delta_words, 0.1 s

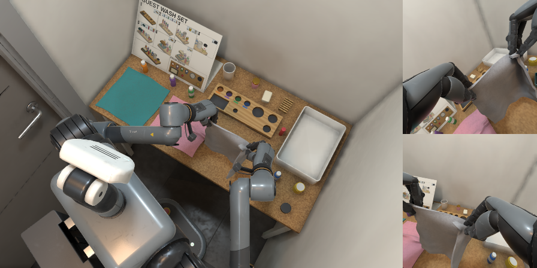R 171 1106 369, -32 86 41, 61 -14 78, 1, tips 15 37 124, 24 52 126, 6 56 126, -13 47 121. L 37 1108 473, 19 98 -2, -77 14 -62, 0, tips 17 -38 125, 24 -53 126, 6 -53 126, -13 -48 121. Base. Camera 1408, 0 93 36, 100 0 0

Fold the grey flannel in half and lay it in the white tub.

R down 9 near 15 tipnear 6 ccw 3 tipleft 1 close 1t507536482i498477489m500487493r499500500 L left 5 down 10 near 21 tipnear 4 ccw 1 tipleft 4t505461479i498524489m500513493r500500500
